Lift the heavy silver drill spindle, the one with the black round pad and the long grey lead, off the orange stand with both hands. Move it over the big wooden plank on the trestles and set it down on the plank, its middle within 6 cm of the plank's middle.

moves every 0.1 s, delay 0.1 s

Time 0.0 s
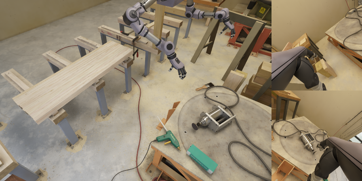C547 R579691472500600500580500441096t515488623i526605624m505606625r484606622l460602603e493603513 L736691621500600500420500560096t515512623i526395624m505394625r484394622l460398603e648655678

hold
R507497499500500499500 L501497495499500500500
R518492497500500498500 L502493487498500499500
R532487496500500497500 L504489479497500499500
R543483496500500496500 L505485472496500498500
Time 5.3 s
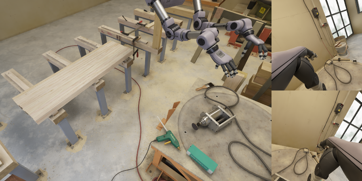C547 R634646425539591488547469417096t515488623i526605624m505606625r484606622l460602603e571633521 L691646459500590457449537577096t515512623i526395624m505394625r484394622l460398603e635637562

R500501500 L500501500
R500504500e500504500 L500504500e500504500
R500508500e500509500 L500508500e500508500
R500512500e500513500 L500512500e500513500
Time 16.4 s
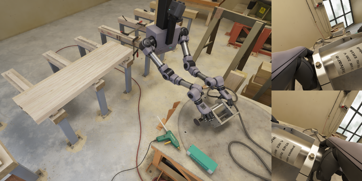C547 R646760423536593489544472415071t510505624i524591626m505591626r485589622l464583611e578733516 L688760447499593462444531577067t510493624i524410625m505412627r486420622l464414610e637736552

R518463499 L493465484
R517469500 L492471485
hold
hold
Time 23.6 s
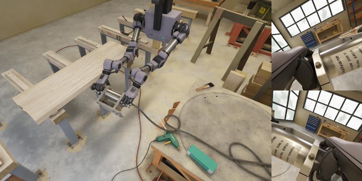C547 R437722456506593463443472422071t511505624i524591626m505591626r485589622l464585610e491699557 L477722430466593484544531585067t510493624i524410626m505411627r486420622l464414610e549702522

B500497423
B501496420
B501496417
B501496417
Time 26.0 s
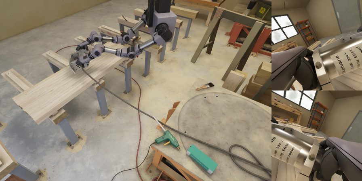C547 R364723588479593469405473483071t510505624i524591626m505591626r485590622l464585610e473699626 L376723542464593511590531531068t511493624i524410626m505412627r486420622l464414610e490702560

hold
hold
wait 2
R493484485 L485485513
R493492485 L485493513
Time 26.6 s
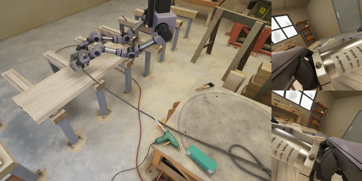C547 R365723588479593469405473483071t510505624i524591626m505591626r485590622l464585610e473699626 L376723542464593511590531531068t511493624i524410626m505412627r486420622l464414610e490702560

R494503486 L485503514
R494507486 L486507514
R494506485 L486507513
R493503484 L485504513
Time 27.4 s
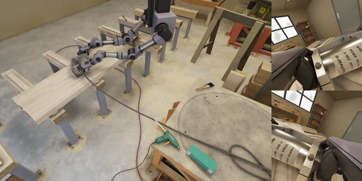C547 R363736588475591468407468483071t509505624i525591626m505591626r485590622l464585610e475703628 L374738542461591511589534531067t511493624i524410625m505412627r486420622l464414610e493706560

R500511486 L492507514
R501513486 L492508514
R501513486 L492508514
R498511485 L489506514
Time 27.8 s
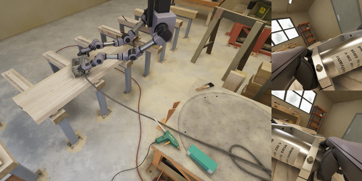C547 R363741588472590466408465484070t509506624i525591626m505590625r485589622l464585610e476704628 L374743542458590511587537531065t512492624i524410625m505413625r486420622l464414610e494708560

R496507485r500495500 L487503513
R496508485 L487504513t507455488i498521499m500517497
R499509486 L490505514t506457489i498520499
Lt506459490m500516498
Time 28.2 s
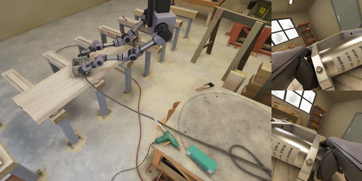C547 R362744588472590466408465484068t509508624i525591626m505589625r486588622l464585610e475703629 L373746542457589511587539531062t512489624i524410625m505414625r486420622l464414610e494707559

Lt506461491i499519500
hold
Lt505463492
Li499518500
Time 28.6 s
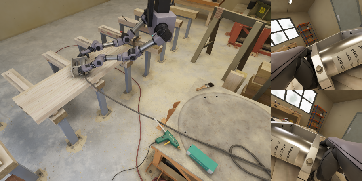C547 R362744588472590466408465483067t509509623i525592626m505589625r486587622l464585610e475703629 L373746542457590511587538531062t512488623i525409624m505414626r486420622l464414610e493707559

hold
R504507487t506533495i499486501m500489499l499503499 L495503514t504473496i499514501m500512499
R503505491t502511500i500495501m500496500r500499500l500501500 L495500510t501491500i500505501m500504500
R502502495t500499500i500501500m500501500r500501500 L496498506t500501500i500500501m500500499
R501502498 L497498503i500499500m500499500r500499500
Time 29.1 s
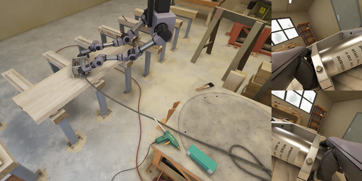C547 R362744588473590466408466483068t510508623i525592626m505590625r486588622l464585610e475703629 L373746541458590511588537530063t512490624i525409624m505414626r486420622l464414610e493707559

R500502502m500501500r500501500l500501500 L498499500t500499500i500498500r500498500l500498500
R500502503t500501500i500502500r500502500l500501500 L499499498i500497500m500499500
R499502504t500498500i500503501m500503500r500504500l499503499 L500499497t499499500i501495500m500497500r500496500l499496499
R500500504t502493500i500503501m500506500r499507500l499507498 L500499497t500504500i501492500m500494500r499491500l499494498
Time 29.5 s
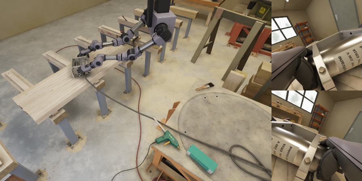C547 R362745589476591466407468481072t510506623i525595626m505591625r485589622l464586610e474703630 L373746541460591513589535528068t513494624i525409625m505413626r486419622l463413610e492706558

R500499504t503489500i501507499m500509500r499509500l498510496 L500499497t501509500i501490500m500491500r499488500l498492497
R501499503t504488500i501509497m500510500r499510500l498509496 L501498497t502512500m500489500r499487500l498492496
R501498504t503489500i501508497m500509500r499511500l498510495 L503497497t503514499i501493499m500489499r499489500l498492496
R502494505t502491499i500504499m500506500l499507497 L505494497t502510499m500490499r499489500l499493497
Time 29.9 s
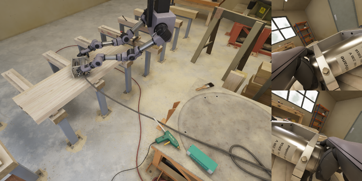C547 R361744590476591466407468480091t512496624i526603625m505600625r485599622l462594607e474703631 L373745540461591513590535527087t513503624i526398625m505403626r485406622l462405607e492706557

R502488507i500499501l499506497 L506489496m500494500r499491500
R504479509t501498500l499504498 L508480495
R506470512 L512471495
R509460515 L516460494i500500501
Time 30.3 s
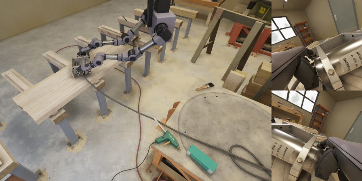C547 R363739593476591466407468480096t514487623i526606624m505606625r484607622l461601604e475706632 L375740538461591514590534527096t515513623i526394624m505394625r484394622l460398603e494709557

R511453516 L518453493
R510448517 L518448492
R509449516 L516448492
R508451515 L515451492
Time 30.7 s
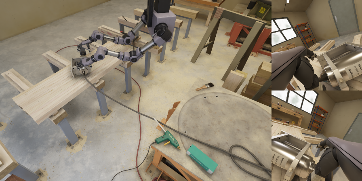C547 R367721600476591466407468480096t515487623i526606624m505606625r484607622l460602603e477708633 L383721535461591514590535527096t515513623i526395625m505394626r484394622l460398603e496711557

R507456514 L513456493
R505467511 L510467495
R503476507 L507476497
R502487504 L504486498
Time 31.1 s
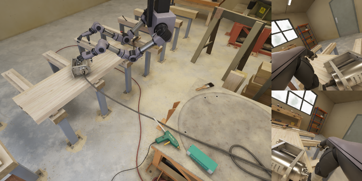C547 R370703605476591466407468480096t515487623i526606624m505606625r484607622l460602603e474706634 L388704532461591514590535527096t515512623i526396625m505394626r484394622l460398603e494709555

hold
hold
hold
hold
hold
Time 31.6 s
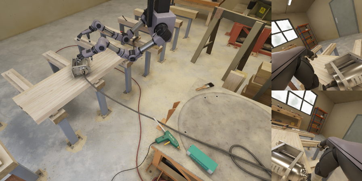C547 R370700606476591466407468480096t515487623i526606624m505606625r484607622l460602603e473705635 L389700532461591514590534527096t515512623i526396625m505394626r484394622l460398603e494708555

R501501499
R502502499
hold
hold
hold
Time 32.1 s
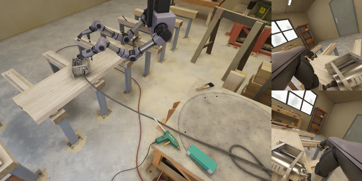C547 R371700606476591466407468480096t515487623i526606624m505606625r484607622l460602603e474705635 L389700532461591514590534527096t515512623i526396625m505394626r484394622l460398603e494708555

hold
hold
hold
hold
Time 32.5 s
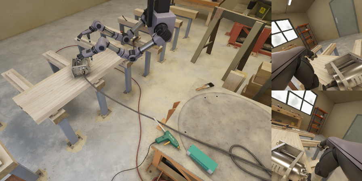C547 R371700606476591466407468480096t515487623i526606624m505606625r484607622l460602603e474705635 L389700532461591514590534527096t515512623i526396625m505394626r484394622l460398603e494708555

hold
hold
